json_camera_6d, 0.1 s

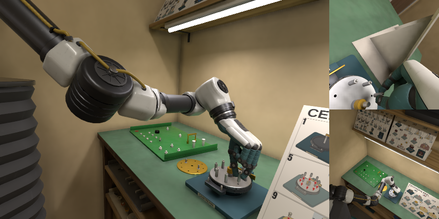R 192 162 469, -16 99 3, 76 15 -64, 0, tips 16 38 125, 17 56 126, 7 45 64, -10 42 58, -22 41 52. Base. Camera 323, 4 -98 -19
{"arm": {"position": [0.192, 0.162, 0.469], "rotation": [0.633, 0.079, 0.770, 0.756, 0.148, -0.637], "gripper": 0.000, "thumb": [0.016, 0.038, 0.125], "index": [0.017, 0.056, 0.126], "middle": [0.007, 0.045, 0.064], "ring": [-0.010, 0.042, 0.058], "little": [-0.022, 0.041, 0.052]}, "base": [0.000, 0.000, 0.000]}

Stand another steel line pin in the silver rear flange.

{"arm": {"position": [0.192, 0.167, 0.471], "rotation": [0.633, 0.079, 0.770, 0.756, 0.149, -0.637], "gripper": 0.000, "thumb": [0.017, 0.046, 0.122], "index": [0.018, 0.048, 0.123], "middle": [0.007, 0.045, 0.064], "ring": [-0.011, 0.043, 0.058], "little": [-0.021, 0.041, 0.052]}, "base": [0.000, 0.000, 0.000]}
